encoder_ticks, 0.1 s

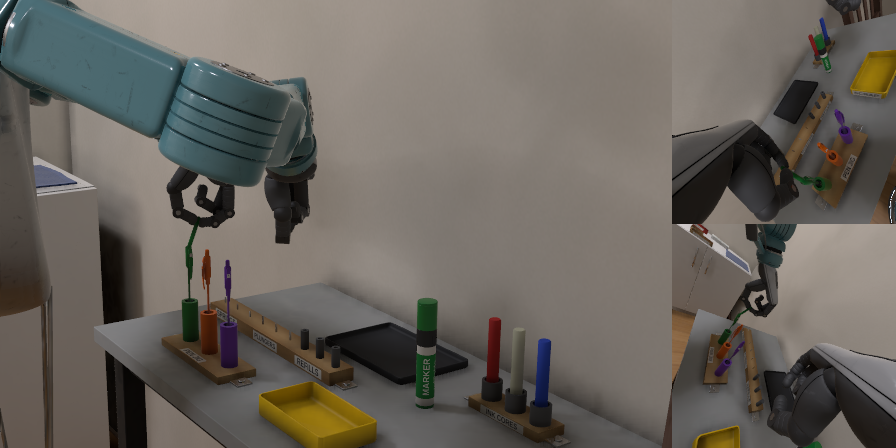R joints 54 68 -69 125 62 -42 11, 410 -195 1007, 7 8 -99, 67 73 11, 5, tips 17 32 106, 18 62 108, 6 43 74. L joints 62 30 -78 111 43 -82 58, 415 66 961, -21 8 -97, -91 34 23, 0, tips 18 -36 106, 19 -53 108, 7 -45 63. Torso joints 403. Base. Camera -284 -1341 1384, 54 80 -26, 83 -55 1
2668,2819,1261,3466,2752,1568,2174,5,17,32,106,18,62,108,6,43,74,2754,2386,1157,3313,2535,1113,2704,0,18,-36,106,19,-53,108,7,-45,63,403,0,0,2048

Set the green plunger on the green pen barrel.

2668,2819,1261,3466,2752,1568,2174,6,17,33,107,18,62,107,6,43,74,2721,2424,1142,3388,2420,1142,2752,0,19,-40,104,20,-49,106,7,-45,63,403,0,0,2048
